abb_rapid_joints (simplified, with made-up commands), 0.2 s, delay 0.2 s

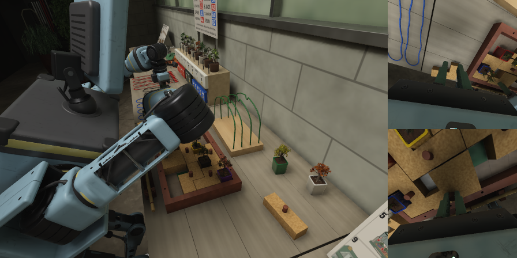R joints 149 1 -107 113 -68 65 119, 331 57 71, 0 0 -100, -27 -96 0, 13. L joints 129 72 -71 118 106 -111 -123, 407 360 190, 0 -2 -100, 12 -99 2, 23. Torso joints 355. Base. Camera 293 -581 601, 21 80 -56, 95 -31 -8
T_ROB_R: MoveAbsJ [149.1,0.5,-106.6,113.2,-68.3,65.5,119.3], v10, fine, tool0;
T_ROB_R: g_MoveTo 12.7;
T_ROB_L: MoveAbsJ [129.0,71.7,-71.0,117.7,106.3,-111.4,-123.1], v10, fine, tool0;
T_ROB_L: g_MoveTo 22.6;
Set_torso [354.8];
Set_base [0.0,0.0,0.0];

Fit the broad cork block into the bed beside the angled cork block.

T_ROB_R: MoveAbsJ [148.6,0.2,-107.3,113.3,-69.2,64.8,119.7], v20, fine, tool0;
T_ROB_R: g_MoveTo 0.0;
Set_base [-0.1,0.1,0.0];
